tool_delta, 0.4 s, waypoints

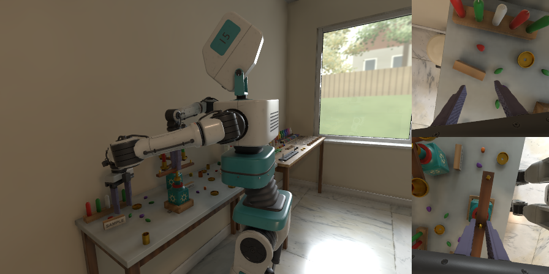R -161 315 1031, 0 100 0, 78 0 -63, 23. L -388 446 893, 0 100 0, 32 0 95, 67. Base. Camera 528, -1 16 99, 100 4 0

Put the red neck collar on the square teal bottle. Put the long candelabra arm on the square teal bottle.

R500500516500500500477 L500500500 B500500500
